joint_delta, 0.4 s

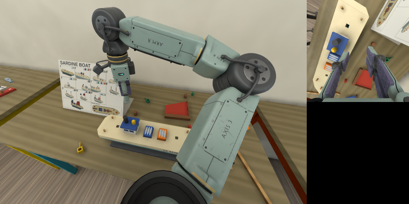R joints 32 115 -65 111 -56 102 -29, 554 201 1034, -1 0 -100, 89 45 -1, 40. Torso joints 600. Base. Head 12 44. Camera 236 17 1334, 70 15 -70, 21 -98 0

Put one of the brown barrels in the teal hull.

R471468416449425468479501 B500500500
